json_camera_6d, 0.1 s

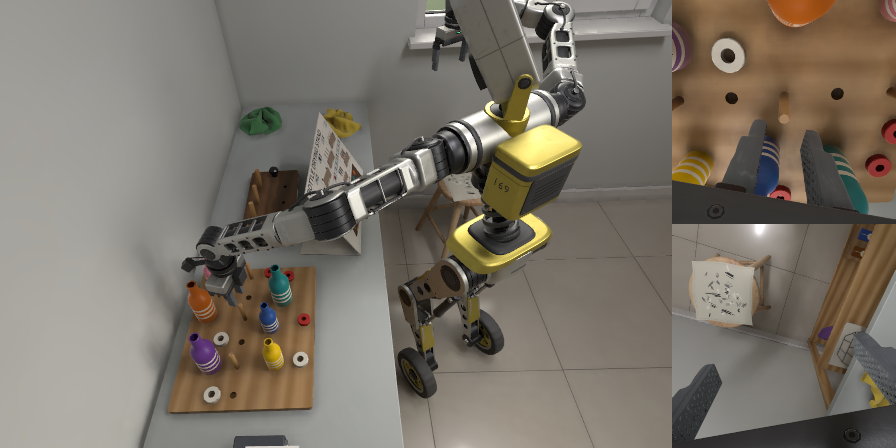R 390 -559 1385, 5 69 73, -87 39 -31, 110. L -260 186 1040, 5 69 72, 25 -71 66, 30. Base. Camera 1003, -5 -69 -73
{"right": {"position": [0.390, -0.559, 1.385], "rotation": [0.494, 0.615, -0.615, -0.868, 0.389, -0.308], "gripper": 0.110}, "left": {"position": [-0.260, 0.186, 1.040], "rotation": [-0.966, -0.151, 0.212, 0.255, -0.710, 0.657], "gripper": 0.030}, "base": [0.000, 0.000, 0.000]}

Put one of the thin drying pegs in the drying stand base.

{"right": {"position": [0.389, -0.559, 1.385], "rotation": [0.494, 0.614, -0.615, -0.868, 0.389, -0.308], "gripper": 0.110}, "left": {"position": [-0.259, 0.194, 1.048], "rotation": [-0.968, -0.145, 0.206, 0.246, -0.711, 0.659], "gripper": 0.030}, "base": [0.000, 0.000, 0.000]}
